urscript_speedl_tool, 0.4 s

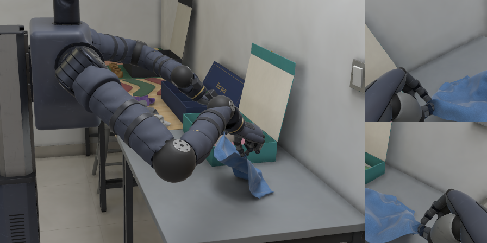R 197 589 1535, -3 94 35, 93 -10 35, 0, tips 16 40 123, 17 55 124, 7 44 65, -10 42 58, -22 41 53. L 145 589 1726, 17 96 -22, -96 11 -26, 0, tips 16 -40 123, 16 -55 124, 7 -45 65, -10 -42 58, -21 -41 53. Base. Camera 1556, 1 31 95, 100 -2 0

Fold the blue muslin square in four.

speedl(in_tool([0.016, -0.016, -0.084, -0.08, -0.04, -0.03]), a=5) # right
rq_move(255) # right
set_thumb([0.000, 0.000, 0.000]) # right
set_index([0.000, 0.000, 0.000]) # right
set_middle([0.000, 0.000, 0.000]) # right
set_ring([0.000, 0.000, 0.000]) # right
set_little([0.000, 0.000, 0.000]) # right
speedl(in_tool([0.010, 0.011, -0.085, 0.05, -0.10, 0.12]), a=5) # left
rq_move(255) # left
set_thumb([0.000, 0.000, 0.000]) # left
set_index([0.000, 0.000, 0.000]) # left
set_middle([0.000, 0.000, 0.000]) # left
set_ring([0.000, 0.000, 0.000]) # left
set_little([0.000, 0.000, 0.000]) # left
set_base([0.000, 0.000, 0.000])
